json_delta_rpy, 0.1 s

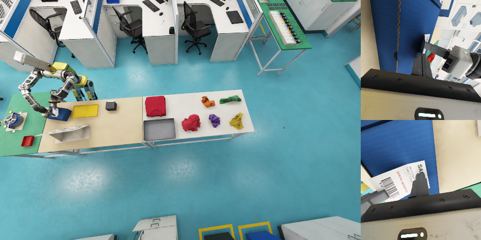R 540 5 89, 0 0 -100, 100 0 0, 0. L 453 1 115, 85 -1 -53, 53 0 85, 0. Base. Camera 942 1683 1682, -34 -1 -94, -13 99 4

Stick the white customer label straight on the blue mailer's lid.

{"left": {"position": {"x": -0.1, "y": 0.3, "z": -0.1}, "rotation": {"roll": 0.1, "pitch": -0.1, "yaw": 0.0}, "grip": 0.14}}
